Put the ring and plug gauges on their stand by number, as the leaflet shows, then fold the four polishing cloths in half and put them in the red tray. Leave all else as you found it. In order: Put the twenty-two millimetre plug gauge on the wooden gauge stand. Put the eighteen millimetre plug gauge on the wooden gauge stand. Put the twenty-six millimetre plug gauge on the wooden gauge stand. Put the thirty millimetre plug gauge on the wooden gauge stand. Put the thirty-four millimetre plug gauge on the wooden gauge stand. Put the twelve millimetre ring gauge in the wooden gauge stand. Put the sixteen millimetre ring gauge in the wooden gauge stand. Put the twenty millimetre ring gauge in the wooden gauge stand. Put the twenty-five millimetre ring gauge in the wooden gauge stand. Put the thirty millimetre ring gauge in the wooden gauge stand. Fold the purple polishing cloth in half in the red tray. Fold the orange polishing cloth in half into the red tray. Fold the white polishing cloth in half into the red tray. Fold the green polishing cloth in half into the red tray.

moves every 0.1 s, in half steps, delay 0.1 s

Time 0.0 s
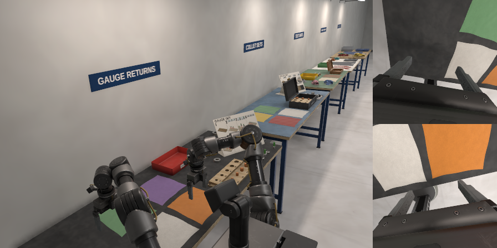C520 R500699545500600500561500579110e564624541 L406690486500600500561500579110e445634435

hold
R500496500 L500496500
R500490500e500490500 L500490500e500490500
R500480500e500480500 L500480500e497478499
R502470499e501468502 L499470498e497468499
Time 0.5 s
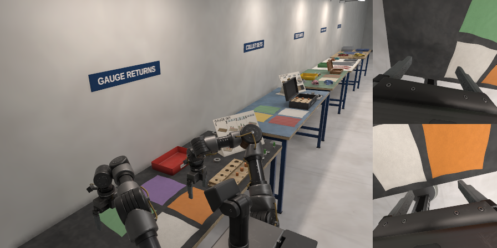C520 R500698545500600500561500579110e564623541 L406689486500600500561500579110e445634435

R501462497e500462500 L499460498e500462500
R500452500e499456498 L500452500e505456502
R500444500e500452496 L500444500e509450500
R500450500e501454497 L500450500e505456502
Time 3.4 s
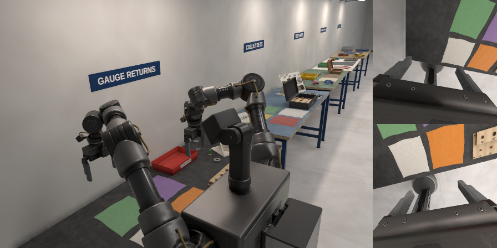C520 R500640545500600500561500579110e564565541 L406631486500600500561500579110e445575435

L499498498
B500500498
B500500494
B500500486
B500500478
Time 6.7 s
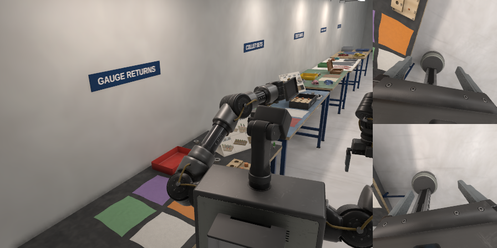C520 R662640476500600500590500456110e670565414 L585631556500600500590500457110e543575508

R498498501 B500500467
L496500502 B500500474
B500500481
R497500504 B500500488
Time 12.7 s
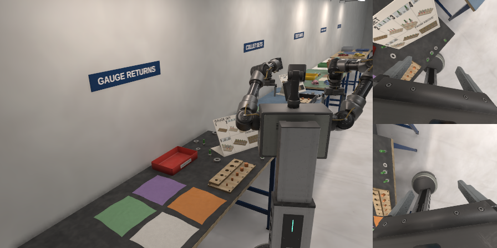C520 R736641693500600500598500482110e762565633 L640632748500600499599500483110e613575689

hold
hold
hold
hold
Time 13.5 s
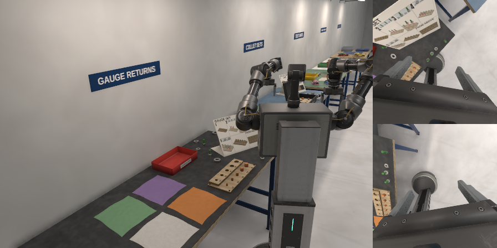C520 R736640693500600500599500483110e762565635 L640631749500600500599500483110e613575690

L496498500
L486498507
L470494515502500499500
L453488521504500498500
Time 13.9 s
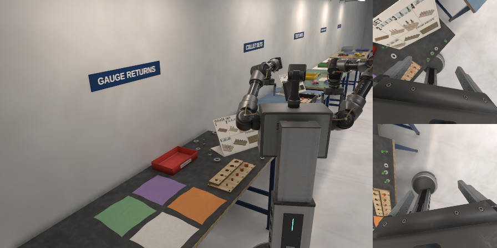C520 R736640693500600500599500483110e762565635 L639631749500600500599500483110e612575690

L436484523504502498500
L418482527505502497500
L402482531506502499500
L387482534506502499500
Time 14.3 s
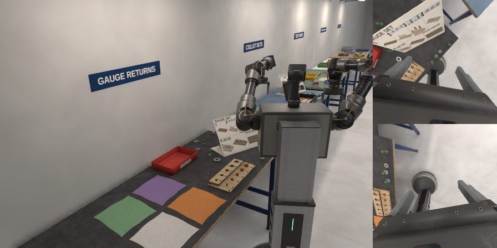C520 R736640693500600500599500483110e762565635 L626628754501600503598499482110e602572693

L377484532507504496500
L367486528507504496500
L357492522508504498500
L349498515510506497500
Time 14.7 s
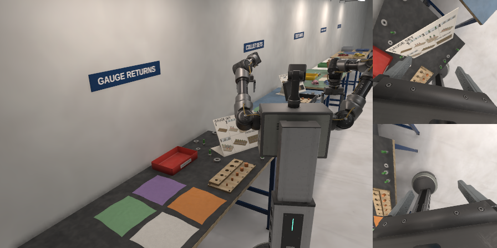C520 R736640693500600500599500483110e762565635 L601625760504600508598498480110e581568694

L346504509510506497500
L344512501510508497500
L346522496510508497500
L353530488511508495500
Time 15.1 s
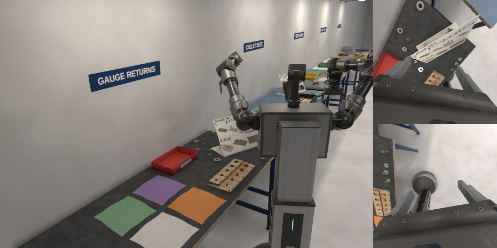C520 R736640693500600500599500483110e762565635 L569625762506599514597498475110e554568691

L361538482511508495500
L369546478512510496500
L382552474511510499500e387556458
L395554472510508497500
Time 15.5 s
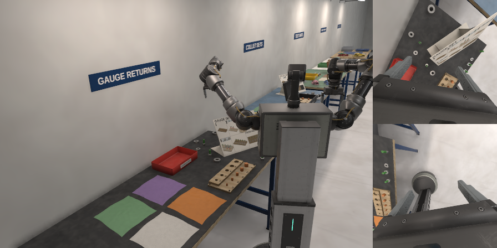C520 R736640693500600500599500483110e762565635 L540633759511597522595496468110e526575682

L405558471512508496500
L419558471512508496500
L429558470511508499500e425568452
L442554473511506499500e436568456
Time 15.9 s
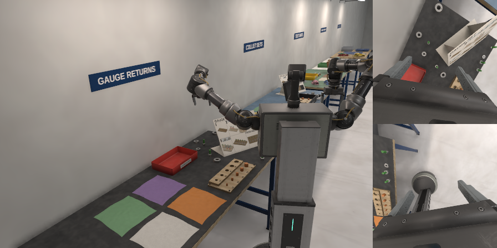C520 R736640693500600500599500483110e762565635 L517647752515594529592497461110e502592670

L454550476510506497500e446564460
L463546480508504498500
L471538483508504498500
L479532486506504499500
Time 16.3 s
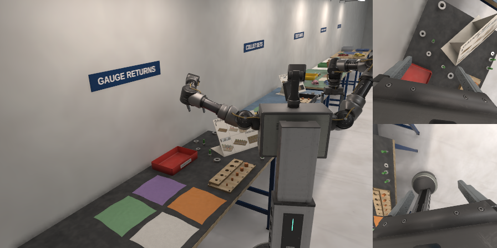C520 R736640693500600500599500483110e762565635 L508656748518592535591499458110e494602664

L485524487504502500500
L491516491
hold
L500500500
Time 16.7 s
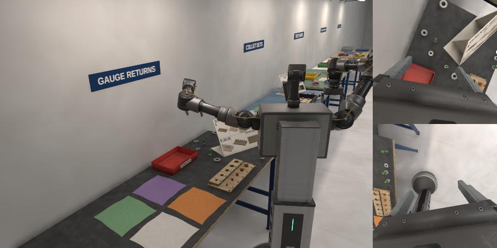C520 R736640693500600500599500483110e762565635 L505662745519591538590500456110e490609659

hold
L500500500
hold
L500504500502500499497
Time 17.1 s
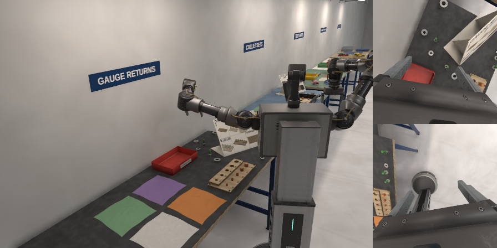C520 R736640693500600500599500483110e762565635 L505662746518591538590500456110e490608659

L502514504
L501528506500500500492e496522506
L503546510e496530511
L503564514500500500489e496536511
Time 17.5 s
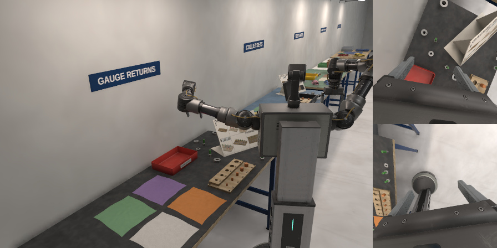C520 R736640693500600500599500483110e762565635 L505666746519591538590500456099e490611660

L504578518e497540513
L505586520500502500488e499544516
L505590520e501538515
L506588521502500499488e504528518
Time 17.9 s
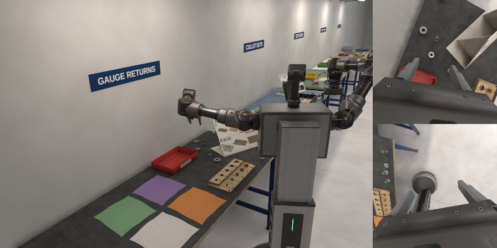C520 R736640693500600500599500483110e762565635 L506683750519591537590500455076e489619663

L511586526e506526521
L515580530502500499496e513520531
L520574539e521516543
L526566547e528518551
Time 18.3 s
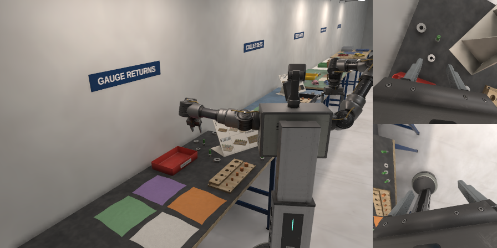C520 R736640693500600500599500483110e762565635 L508700756519591538590499456060e491624668

L534560555e537522562
L538554559
L539548561
L536544556
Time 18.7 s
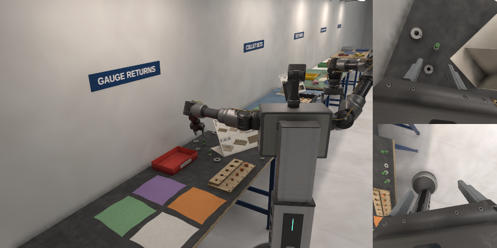C520 R736640693500600500599500483110e762565635 L515713768519591538590499455060e498628681

L532534547
L524524535
L515516526501500502500
L510510515
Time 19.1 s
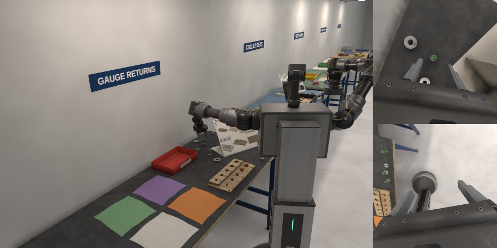C520 R736640693500600500599500483110e762565635 L521720777519591538590499456060e507632691

L505504506
hold
hold
L498504501500500500497
L499512503500500500493
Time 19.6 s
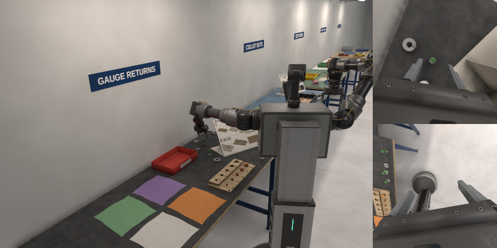C520 R736640693500600500599500483110e762565635 L522721778519591538590500456060e509633693

L503522505
L504528507500500500487
L504536509
L504540509500498500496
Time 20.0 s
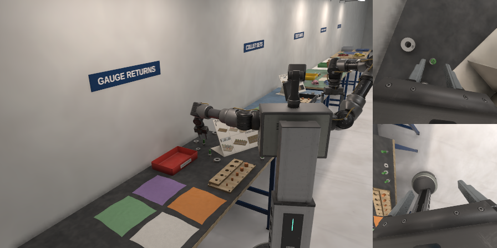C520 R736640693500600500599500483110e762565635 L522725779519591538590500456046e511636695

L504536509
L502528508
L502520504
L501512502
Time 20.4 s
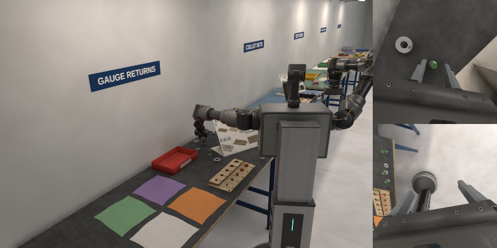C520 R736640693500600500599500483110e762565635 L523732781519591538590500456042e515641697

hold
L501500502502500499497
hold
L500500500500500500500
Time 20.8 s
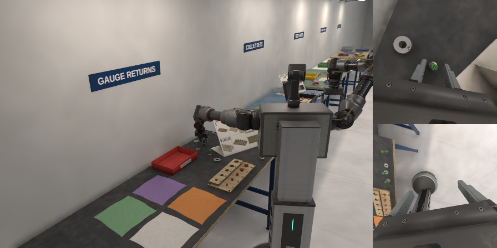C520 R736640693500600500599500483110e762565635 L523734781519590538590500456042e515643698

hold
hold
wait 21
L498500501500502500493
L498502501498502501500
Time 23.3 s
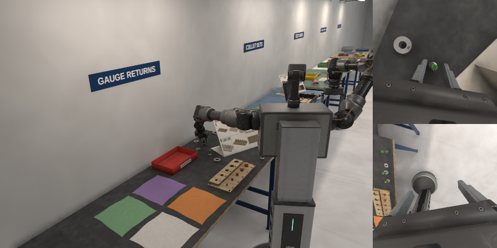C520 R736640693500600500599500483110e762565635 L523734781519590538590500456039e515643698

L499502503498500501492
L501502502500500500492
hold
hold
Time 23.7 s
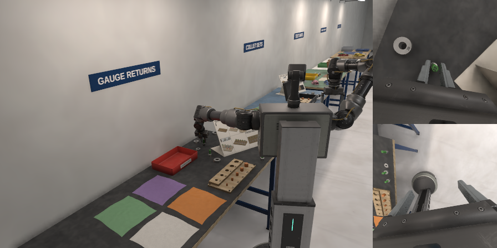C520 R736640693500600500599500483110e762565635 L523735782519591538590500456024e517643699

hold
L500500500500500500492
hold
L500500500500500500493
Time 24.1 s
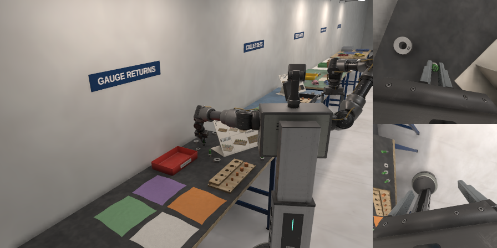C520 R736640693500600500599500483110e762565635 L523735782519591538590500456016e516643699

hold
hold
hold
L500500500500500500494
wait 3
L499488498
L497476495
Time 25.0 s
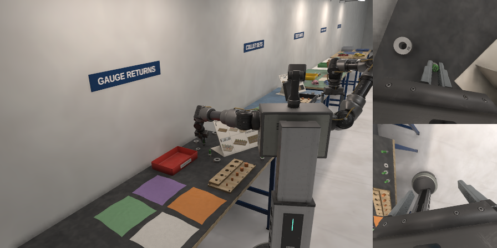C520 R736640693500600500599500483110e762565635 L523734782519591538590500455015e516643699

L494456492e481462489
L490444485e473456482
L487438469
L482442451498500501500
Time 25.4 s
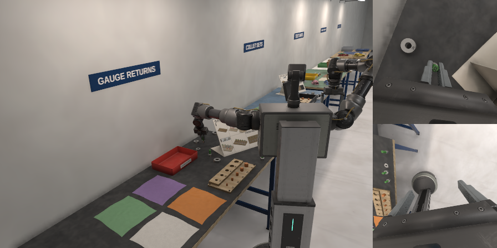C520 R736640693500600500599500483110e762565635 L521725779519591538590500456015e513637696

L478452433
L473464419
L473472410
L478476410
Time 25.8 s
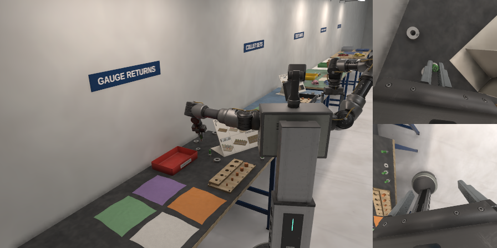C520 R736640693500600500599500483110e762565635 L516716765518591538590501456015e500630683

L484480410
L491484411
L499490407
L504494404
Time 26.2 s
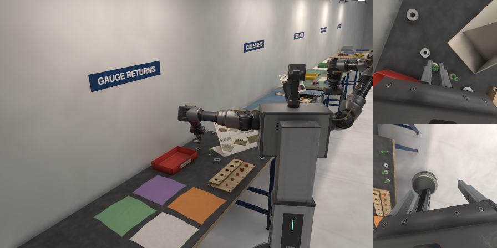C520 R736640693500600500599500483110e762565635 L514712746518591538590501456015e489631664

L507496405500502500500
L509498406
L511500405499502498500
L514500406499502498500e488530412
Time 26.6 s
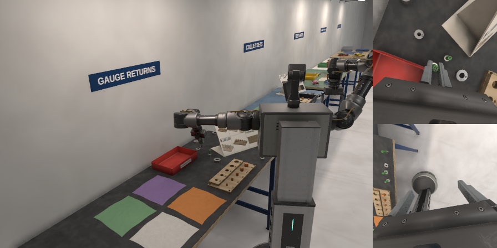C520 R736640693500600500599500483110e762565635 L515712726518591538589501455015e483634646

L514500406e490536409
L512500407500502500500e497536412
L510500408e501526417
L510500412e505524415
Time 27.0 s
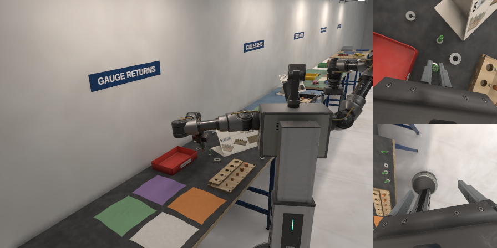C520 R736640693500600500599500483110e762565635 L518711706519591538589501454015e481641627

L508500427497502499500e507520432
L507500443
L506502459
L505500473
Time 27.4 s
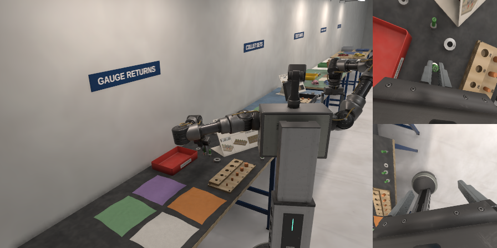C520 R736640693500600500599500483110e762565635 L519712692519591537588500453015e482645612

L502500486
L500500496
hold
hold
hold
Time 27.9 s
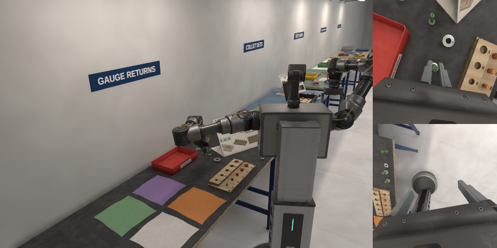C520 R736640693500600500599500483110e762565635 L520712689520591537588500453015e482646609

R500496500
R500490500e500490500 L500500500e501498497
R500484500e503482501 Le503490496
R500480500e503476501 Le503482496
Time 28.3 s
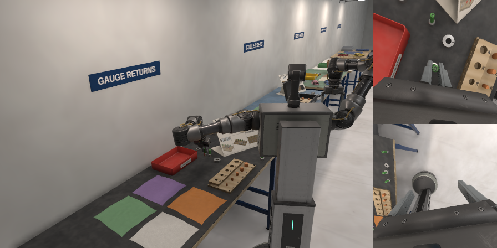C520 R736639693500600500599500483110e762564635 L520712690520591537588500453015e482646609

R502474499e500474500 Le501478497
R502468499e500470500 L502500499e501476497
R500462500e500464500 Le502472499
R500460500e500460500 Le502468499
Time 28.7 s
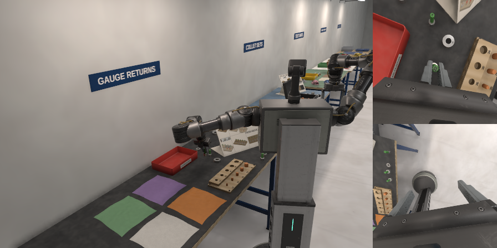C520 R736633693500600500599500483110e762559635 L520712690520591537588500453015e483641609

R500458500e500458500 Le502468499
R500458500e500456500 Le503468501
R500456500e500456500 Le501468502
R502458499e500458500 Le502468504
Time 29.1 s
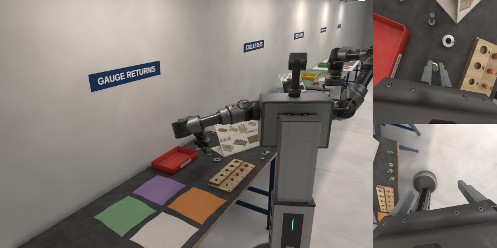C520 R736624693500600500599500483110e762550635 L520712690520591537588500453015e483635609

R501460497e500458500 Le502470504
R499462498e500460500 Le502470504
R500464500e500464500 Le502474504
R500470500e501470502 Le501480502
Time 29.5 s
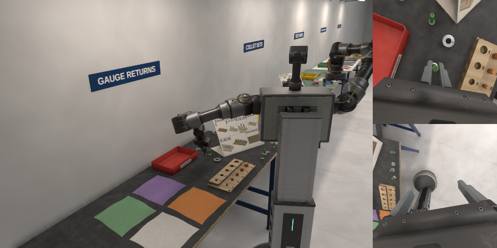C520 R736615693500600500599500483110e762541635 L520712690520591537588500453015e483628611

R500476500e500476500 L500498500e501484502
R500482500e500482500 Le500486500
R502488499e500488500 L500496500
L500496500
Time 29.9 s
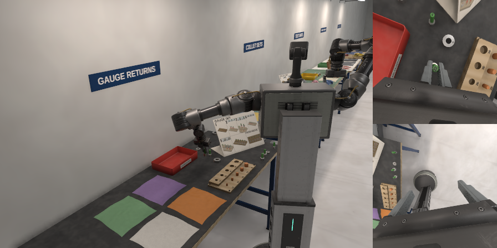C520 R736611693500600500599500483110e762536635 L520712690520591537588500453015e483625611

hold
R500498500
hold
hold
hold
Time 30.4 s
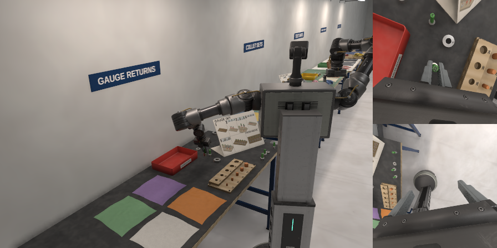C520 R736610693500600500599500483110e762535635 L520712690520591537588500453015e483624612

L503500501
B500500501
R500500500 L501498502 B500500502
R499500503 L501498502502502499500 B500500503
R497500504 B501500504
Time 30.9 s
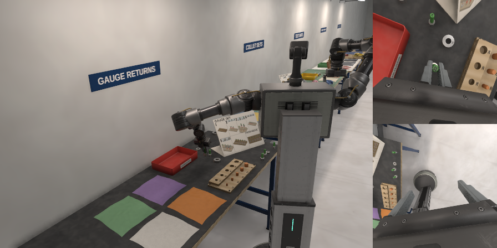C520 R736610693500600500599500483110e762535635 L520712690520591537588500453015e483624612

R495500503500498500500 L504500503 B501500505
L503498505e495484518 B500500505
R499500503 L504498509498502501500e490472529 B500500505
L507498510e489470532 B500500507
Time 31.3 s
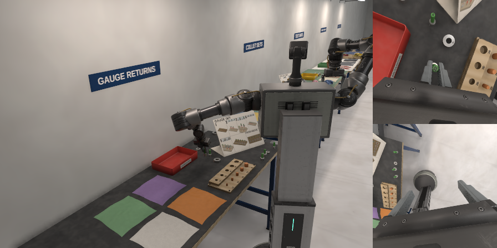C520 R734610695500600500599500485110e761535638 L519712689520591537589500454015e483623611

R499500503 L509500509500502500500e490470529 B500500508
R497500504 L509498509500504500500e493474530 B500500508
R495498503500498500500 L510498511e494476532 B500500509
L512500514500504500500e495480534 B500500510
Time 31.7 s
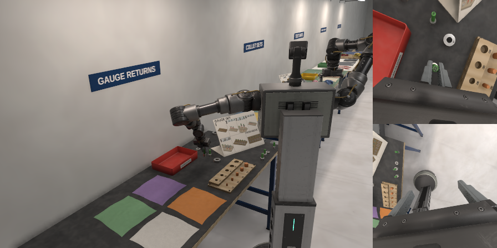C520 R731610698500600500599500488110e759535642 L519711689519591537589500454015e480616615

R497500504 L512500514e496484533 B500500511
R497500504 L512498514502504499500e498484532 B500500511
L514498515500504500500 B499500512
R498500501 L516498519500504500500 B499500513
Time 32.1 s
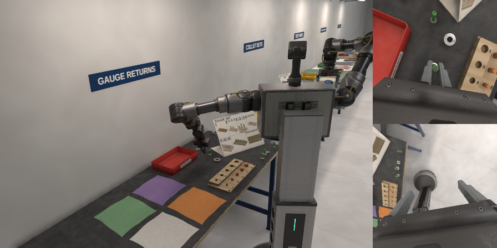C520 R727610701500600500600500491110e757535645 L518712688519591537589500454015e479613617

R498500501500498500500 L516498519500504500500 B500500514
R496500502 L514500520500506500500 B500500515
L516500523500506500500 B500500515
R499500503 L519500524500506500500 B500500515
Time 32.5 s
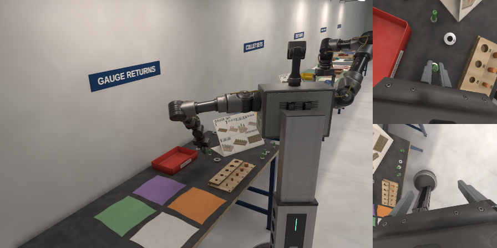C520 R723610705500600500600500496110e755535650 L518712687519591537589500455015e478611619

R498500501 L521498525500506500500 B500500516
R498500501 L521498525500506500500 B500500517
R498500501 L521498525500506500500 B500500518
L521500525500508500500 B500500518
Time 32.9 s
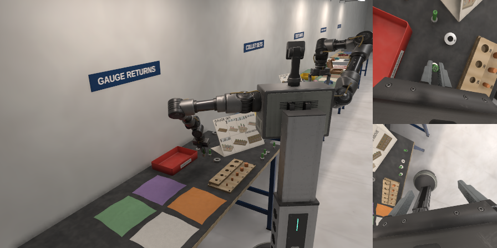C520 R716610710500600500600500501110e751535658 L517712687519591537589500455015e477608622

R498500501 L523500529502508499500 B500500518
R498500501500498500500 L524500530500508500500 B500500519
R496500502 L524498530500506500500 B499500520
L524498530500508500500 B499500520
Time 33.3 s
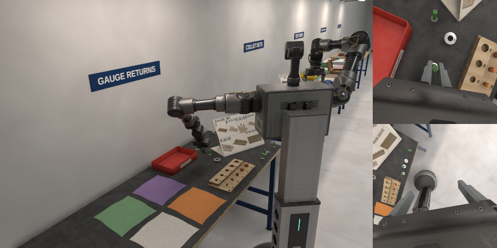C520 R709610715500600500600500508110e747535665 L517712687519591537589500455015e476605624

R498498501 L524498530500508500500 B500500521
R498498501 L525498532500508500500 B500500522
L526500534500508500500 B500500522
R498500501 L529500537500508500500 B500500522
